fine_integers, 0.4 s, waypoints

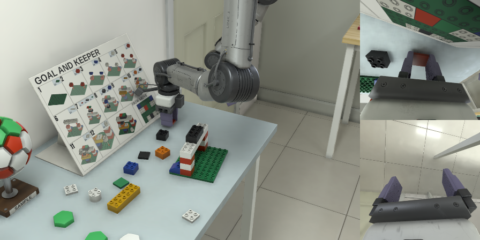R -101 -195 684, -37 36 -85, 37 90 22, 94. L 199 65 769, 0 0 -100, -55 -83 0, 31. Base. Camera 393 1302 1492, -16 -85 -50, -98 19 -1
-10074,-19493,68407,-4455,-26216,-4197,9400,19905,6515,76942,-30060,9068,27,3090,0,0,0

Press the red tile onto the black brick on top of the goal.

-10063,-19470,68403,-4455,-26217,-4197,9400,19179,13032,82213,-27511,15139,-47,35,-10,-5,-2
